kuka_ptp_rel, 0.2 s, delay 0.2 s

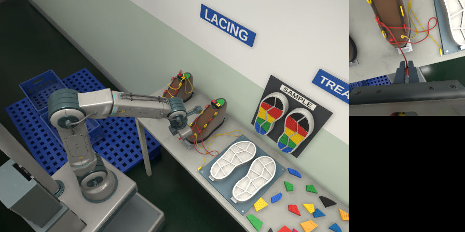R joints 24 0 -12 118 6 52 -16, 401 -222 124, 21 -5 -98, -38 -92 -4, 7. Torso joints 357. Camera -97 -545 1034, 49 36 -79, 59 -80 0

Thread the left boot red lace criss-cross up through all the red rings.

PTP_REL {A1 0.65, A2 -1.42, A3 -0.41, A4 -4.77, A5 -0.86, A6 -0.74, A7 2.74}
GRIP(0.0)
